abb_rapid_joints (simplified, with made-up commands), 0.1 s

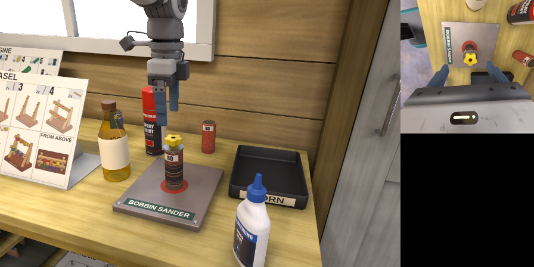R joints 17 20 88 0 72 77, 570 -160 218, 0 0 -100, 100 -8 0, 85. Torso joints 492. Camera 25 -279 418, 91 8 -41, 9 -100 2
MoveAbsJ [17.4,19.9,87.9,-0.1,72.4,77.1], v10, fine, tool0;
g_MoveTo 85.0;
Set_torso [491.9];

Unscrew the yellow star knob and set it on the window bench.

MoveAbsJ [17.6,20.5,88.8,-0.1,70.9,88.4], v50, fine, tool0;
